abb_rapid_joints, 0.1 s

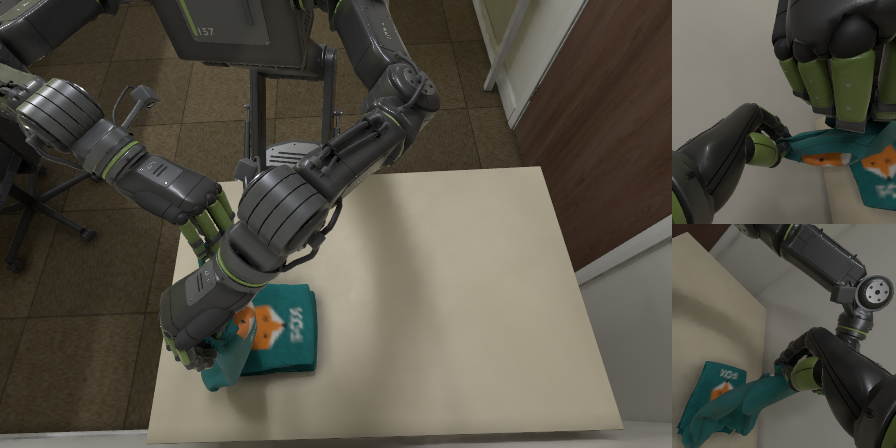R joints 95 16 -78 81 93 -49 -23, 548 110 306, 34 21 -91, 8 96 25, 0, tips 10 52 118, 20 56 125, 2 60 127, -13 52 122, -27 53 109. L joints 88 26 -57 58 86 -70 -40, 674 141 305, 30 -1 -95, -44 89 -15, 0, tips 13 -47 121, 22 -58 125, 3 -59 125, -13 -54 122, -28 -55 109. Torso joints 352. Base. Camera 734 324 780, -43 -10 -90, -13 99 -4
T_ROB_R: MoveAbsJ [95.4,15.8,-78.1,81.0,93.3,-49.2,-23.1], vmax, fine, tool0;
T_ROB_R: g_MoveTo 0.0;
T_ROB_R: Set_thumb [9.8,52.4,117.9];
T_ROB_R: Set_index [20.2,55.8,124.6];
T_ROB_R: Set_middle [2.3,59.7,126.6];
T_ROB_R: Set_ring [-12.8,51.6,122.1];
T_ROB_R: Set_little [-27.4,53.4,109.2];
T_ROB_L: MoveAbsJ [88.2,26.2,-57.4,57.7,86.4,-70.5,-40.5], vmax, fine, tool0;
T_ROB_L: g_MoveTo 0.0;
T_ROB_L: Set_thumb [12.9,-46.9,121.2];
T_ROB_L: Set_index [21.6,-57.6,124.9];
T_ROB_L: Set_middle [2.8,-59.3,125.1];
T_ROB_L: Set_ring [-12.7,-53.6,121.6];
T_ROB_L: Set_little [-27.8,-55.2,109.1];
Set_torso [352.4];
Set_base [0.0,0.0,0.0];

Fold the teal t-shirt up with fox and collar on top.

T_ROB_R: MoveAbsJ [94.5,14.0,-79.4,81.1,91.0,-47.5,-21.0], vmax, fine, tool0;
T_ROB_R: Set_thumb [20.5,77.8,101.4];
T_ROB_R: Set_index [19.9,33.7,113.5];
T_ROB_R: Set_middle [5.1,44.4,118.9];
T_ROB_R: Set_ring [-12.7,51.2,122.0];
T_ROB_R: Set_little [-27.3,53.4,109.2];
T_ROB_L: MoveAbsJ [86.9,28.7,-58.3,59.1,88.2,-69.7,-41.6], vmax, fine, tool0;
T_ROB_L: Set_thumb [20.9,-80.5,99.2];
T_ROB_L: Set_index [19.7,-36.3,115.2];
T_ROB_L: Set_middle [4.4,-46.2,119.3];
T_ROB_L: Set_ring [-12.7,-53.5,121.6];
T_ROB_L: Set_little [-27.7,-55.2,109.1];
Set_torso [354.1];
